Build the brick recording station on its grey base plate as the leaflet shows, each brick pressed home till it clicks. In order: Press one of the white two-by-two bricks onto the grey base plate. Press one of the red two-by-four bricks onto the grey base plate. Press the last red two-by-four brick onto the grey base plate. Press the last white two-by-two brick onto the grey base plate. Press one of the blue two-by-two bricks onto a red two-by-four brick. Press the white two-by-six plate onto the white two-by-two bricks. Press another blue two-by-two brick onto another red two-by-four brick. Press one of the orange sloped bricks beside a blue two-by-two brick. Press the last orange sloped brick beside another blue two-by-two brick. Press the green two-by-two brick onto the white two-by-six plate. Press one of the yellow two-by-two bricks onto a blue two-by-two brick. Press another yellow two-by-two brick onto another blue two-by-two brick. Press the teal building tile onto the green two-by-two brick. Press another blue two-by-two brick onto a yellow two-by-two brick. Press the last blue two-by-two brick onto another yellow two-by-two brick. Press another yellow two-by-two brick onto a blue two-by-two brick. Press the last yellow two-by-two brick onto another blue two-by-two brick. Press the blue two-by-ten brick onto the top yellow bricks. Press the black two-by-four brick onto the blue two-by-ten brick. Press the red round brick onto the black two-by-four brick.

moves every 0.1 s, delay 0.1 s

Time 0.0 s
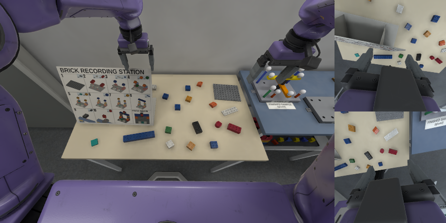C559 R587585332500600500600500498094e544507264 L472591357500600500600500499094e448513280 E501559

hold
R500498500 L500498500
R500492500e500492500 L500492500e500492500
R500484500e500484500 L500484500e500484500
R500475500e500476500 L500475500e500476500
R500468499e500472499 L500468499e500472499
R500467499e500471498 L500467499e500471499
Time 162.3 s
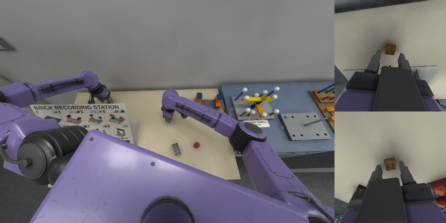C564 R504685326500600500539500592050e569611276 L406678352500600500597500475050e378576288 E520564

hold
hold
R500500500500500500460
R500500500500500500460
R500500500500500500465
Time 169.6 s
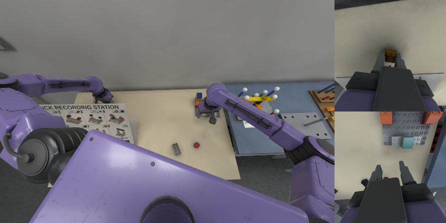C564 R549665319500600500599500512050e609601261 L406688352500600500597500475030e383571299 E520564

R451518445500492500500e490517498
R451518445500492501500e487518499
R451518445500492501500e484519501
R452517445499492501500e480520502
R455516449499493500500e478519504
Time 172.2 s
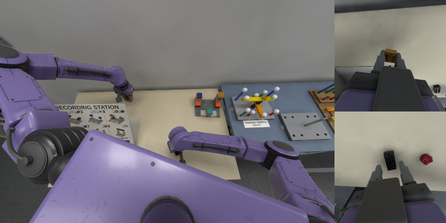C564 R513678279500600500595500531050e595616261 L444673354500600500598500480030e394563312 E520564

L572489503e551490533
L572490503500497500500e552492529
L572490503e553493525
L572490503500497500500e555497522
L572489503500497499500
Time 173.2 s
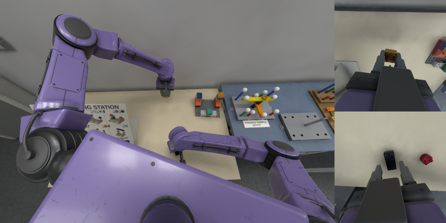C564 R513678279500600500595500531050e595616261 L501665357499600500599501487030e438558331 E520564

L571490503500497500500e556510497
L571490503500497500500e558514494
L572490503e559518490
L572492503501497499500e560522486
L568495503e557526482
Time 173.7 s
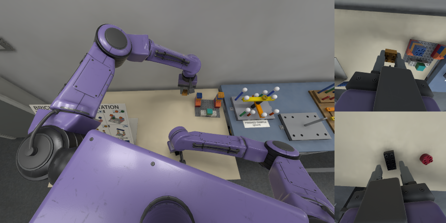C564 R513678279500600500595500531050e595616261 L530661358499600499600501491030e461563330 E520564

L561500503501498499500
L545506502
L530511501
R500500500 L515510501
hold
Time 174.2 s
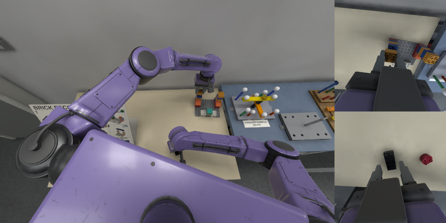C564 R513678279500600500595500531050e595616262 L550662359500600500600500493030e481574322 E520564

L501502501500499500500
hold
hold
L500500500500500500500
hold
hold
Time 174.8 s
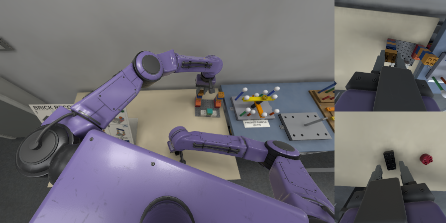C564 R513678279500600500595500531050e595616261 L551663359500600500600500494030e484576321 E520564

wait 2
L500503501
L501507501
L501509501
L501508501
L500507501
L500508500
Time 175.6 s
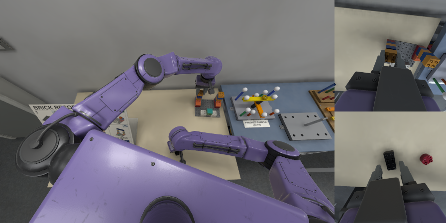C564 R513678279500600500595500531050e595616261 L551665359500600500600500494030e485578320 E520564

L500510499
L500513499
L500514499
hold
hold
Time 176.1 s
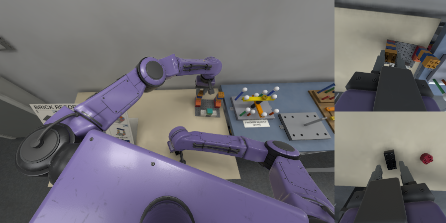C564 R514678280500600500595499531050e596616262 L552666361500600500600500494030e486580320 E520564

hold
L500507499
L500500499
L500499499
L499498500
L499498499
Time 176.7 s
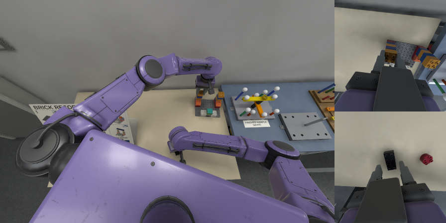C564 R513678279500600500595500531050e595616261 L551665359500600500600500494030e485578319 E520564

hold
L500500499500501500500
L500502500
L501503500
L502502500
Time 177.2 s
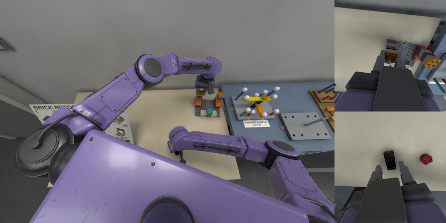C564 R513678279500600500595500531050e595616261 L551665359500600500600500493030e485578320 E520564

L501501501
L499500501
L497500501
L497500500
L498500498
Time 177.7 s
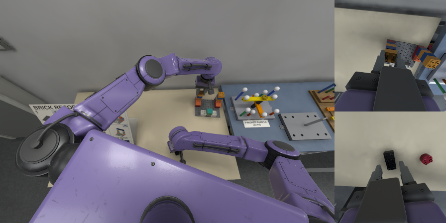C564 R513678279500600500595500531050e595616262 L551666360500600500600500493030e485578319 E520564

L500500497
L502500498
L503500500
L502500501
L500501501
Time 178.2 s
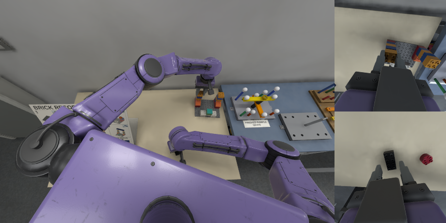C564 R513678279500600500595500531050e595616261 L551666359500600500600500493030e485578320 E520564

L499503500
L499505500
L499509500
L499512500
L499513500
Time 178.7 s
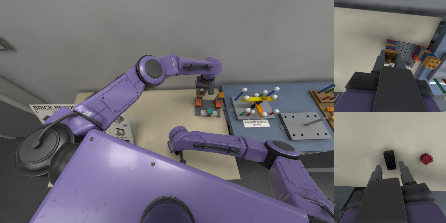C564 R513678279500600500595500531050e595616262 L552666360500600500600500493030e485579320 E520564

hold
hold
hold
L499505500
L499500500500500500514
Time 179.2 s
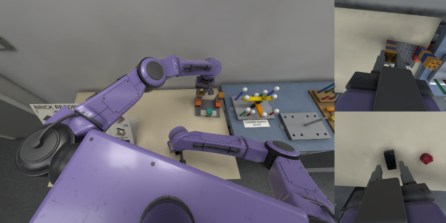C564 R514678279500600500595499531050e595616262 L552667360500600500600500493030e486580320 E520564

L499499500
hold
hold
hold
hold
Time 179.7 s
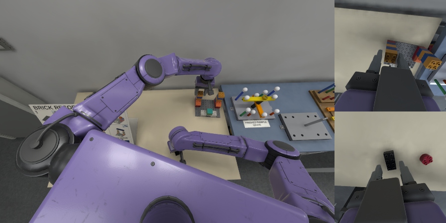C564 R513678279500600500595500531050e595616262 L551666359500600500600500493044e485578320 E520564

hold
hold
hold
R506498497 L499492499
R514496494500501500500 L498483497
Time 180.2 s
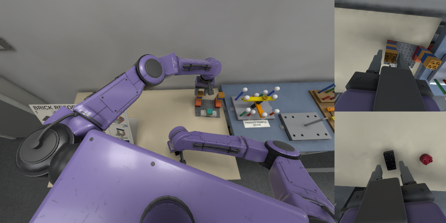C564 R513678279500600500595500531050e595616261 L551666359500600500600500493044e485578319 E520564

R527493489500502500500 L490474489
R537490485500504500500e535487477 L481471477499500500506e467459519
R544488482500505500500e541485470 L468477463e457454520
R544488481500505500500e541483466 L459487452498500500500e454457517
R538490484500504500500e534484470 L453498445e458461512
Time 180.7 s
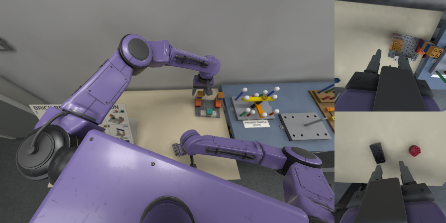C564 R526675274500600500596500527050e605612255 L545658352500600500600500493050e476566325 E520564

R529492488e525487476 L450505442497500501500e462467507
R518496493 L450509441e468472504
L450511442497500501500e472476502
L450512442497501501500e477479500
R501500499 L450512442497502501500e480482499
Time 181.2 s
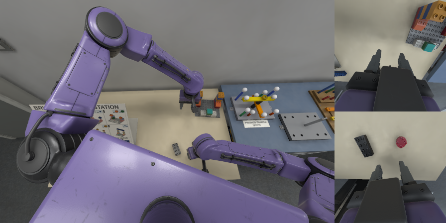C564 R535672270500600500597500525050e615607246 L526660330500600498600500493050e462553328 E520564

L450513441497503501500e483486499
L451513442496504500500
R500500500 L451514441495506501500
L451514442494508501500e493497500
L451515441493511502500e496503502
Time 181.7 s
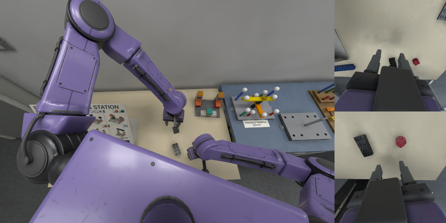C564 R535672270500600500597500525050e615607246 L506665307499600494599500487050e455547328 E520564

R500500500500501500500 L452516442492514502500e496510504
L453518441491519503500e502518505
L453520442489524504500
L453520445487530505500
L451519450486534507500
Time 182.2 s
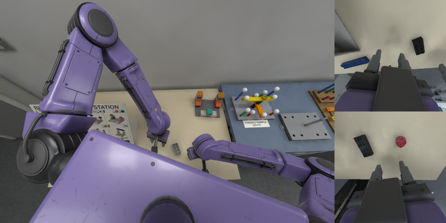C564 R535672270500600500597500524050e615607246 L487672283493598483593501464050e455551329 E520564

L447516458487537508500e519526501
L441512464489539509500e521522500
L436508472491540509500e522521497
L432504477492540509500e523521495
L433501483494538509500e522519496
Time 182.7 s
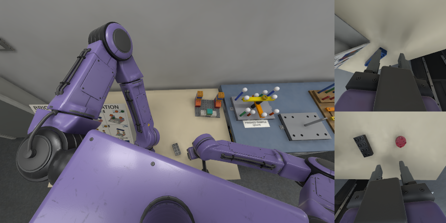C564 R535672270500600500597500524050e615607246 L464678268471593477562500422050e462560330 E520564

L437499488496534509500
L448498493497528507500
L460497496498521505500
L476498499499513503500
L487498499
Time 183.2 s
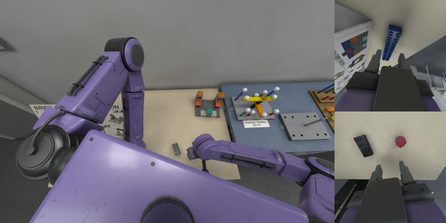C564 R535672270500600500597500524050e615607246 L442678264455588488525500403050e470568328 E520564

hold
L499500500
hold
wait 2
L498504499
L495509499
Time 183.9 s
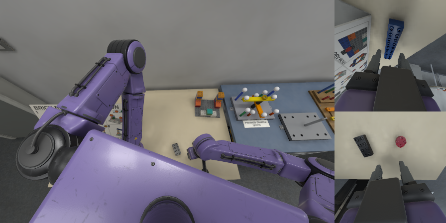C564 R535672270500600500597500524050e615607246 L440678264453588489522500402050e471569327 E520564

L492515498
L490519498
L490519498
L491517498
L494511499
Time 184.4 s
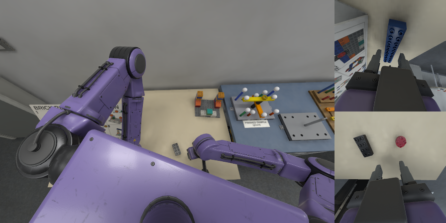C564 R535672270500600500597500524050e615607246 L437683263453588489522500402050e470576328 E520564

hold
hold
L500500500500500500460
L500500500500500500460
L500500500500500500468
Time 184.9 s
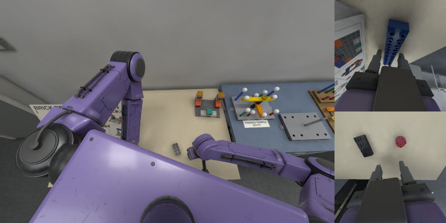C564 R535672270500600500597500524050e615607246 L436686263453588489522500402032e469579328 E520564

hold
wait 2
L501492500
L504485500500498500500
L517480502500490501500
L532482504499481503500
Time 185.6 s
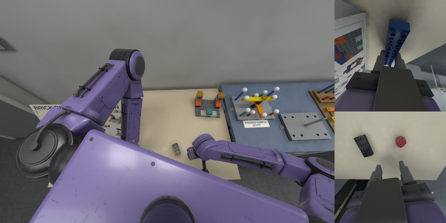C564 R535672270500600500597500524050e615607246 L436684263453588489523500403030e469577328 E520564

L548491507499471504500e494466503
L561500510498464504500e486477504
L568503515498461502500e475485507
L570500521498460501500e468489508
L568494528498460500500e462490508
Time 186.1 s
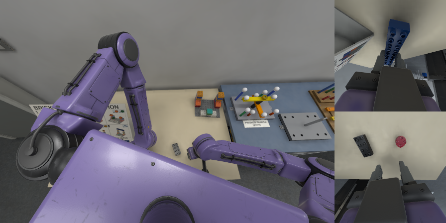C564 R535672270500600500597500524050e615607246 L457681267458585469561501421030e466566329 E520564

L566488532499461500500e464491506
L564483536499463500500e465490505
L563480538499464500500e471491503
L561478539500466500500e475491502
L560476541500466499500
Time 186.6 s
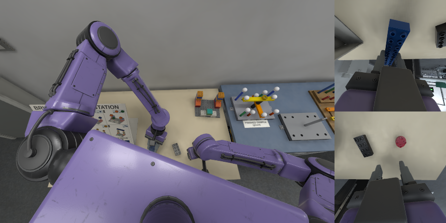C564 R535672270500600500597500524050e615607246 L483676280479585451592501462030e453562332 E520564

L558475542501467499500
L557474543501467499500
L558475543501467500500
L558476544501466500500e500494499
L558478545501466500500
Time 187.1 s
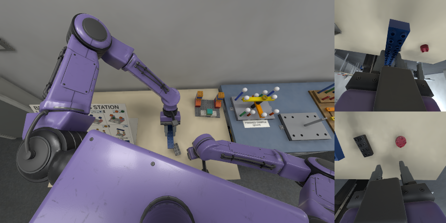C564 R535672270500600500597500524050e615607246 L507666297503585448600501507030e448558331 E520564

L558479547501466500500
L558480548501465500500
L558481549501464500500
L558483550502463500500e520494496
L557486551502463500500e525496495
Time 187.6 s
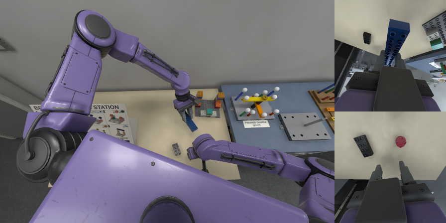C564 R535672270500600500597500524050e615607246 L530657316526586456585501553030e452555330 E520564

L557489552502462500500e529498494
L556491553502462501500e535499492
L556493553502461501500
L555496553501461501500
L552500551501463501500
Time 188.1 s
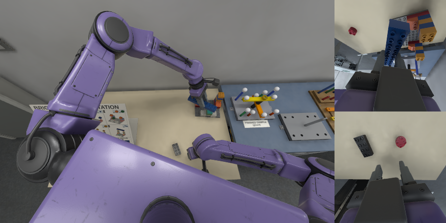C564 R535672270500600500597500524050e615607246 L553653337543587477546501589030e465555328 E520564

L547504546501466501500
L536509535502474501500
L524513523502483500500
L512512512502491500500
hold
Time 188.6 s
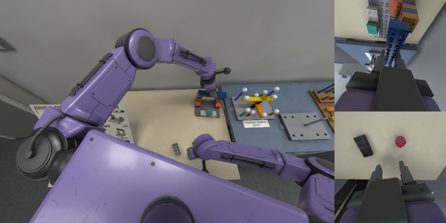C564 R535672270500600500597500524050e615607246 L569655352548588495510501600030e480560322 E520564

hold
hold
hold
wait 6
L500500504
L500500508
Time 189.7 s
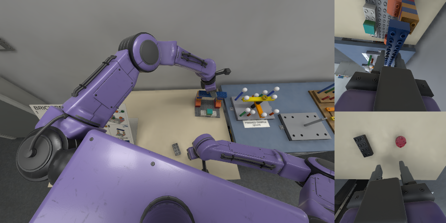C564 R535672270500600500597500524050e615607246 L569657353548588497508500600030e482561321 E520564

L501501512
L501502513
L501503510
L501502507
L500503503
